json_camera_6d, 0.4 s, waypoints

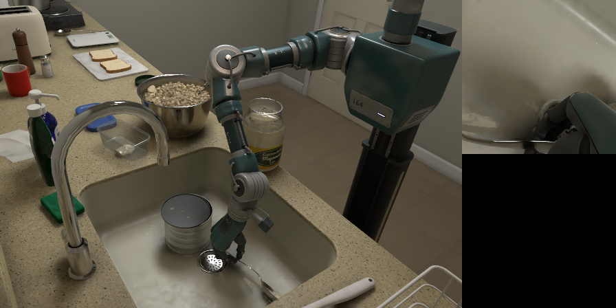R 12 273 1015, 26 71 66, -87 47 -17, 2, tips 19 39 123, 22 54 124, 3 59 127, -10 40 66, -21 39 59. Camera 824, 7 -82 -56
{"arm": {"position": [0.012, 0.273, 1.015], "rotation": [0.430, 0.529, -0.732, -0.865, 0.472, -0.167], "gripper": 0.002, "thumb": [0.019, 0.039, 0.123], "index": [0.022, 0.054, 0.124], "middle": [0.003, 0.059, 0.127], "ring": [-0.010, 0.040, 0.066], "little": [-0.021, 0.039, 0.059]}}

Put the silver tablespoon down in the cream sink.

{"arm": {"position": [0.014, 0.282, 1.013], "rotation": [0.429, 0.531, -0.731, -0.866, 0.471, -0.167], "gripper": 0.000, "thumb": [0.021, 0.045, 0.121], "index": [0.021, 0.049, 0.122], "middle": [0.004, 0.054, 0.125], "ring": [-0.010, 0.040, 0.067], "little": [-0.022, 0.040, 0.059]}}
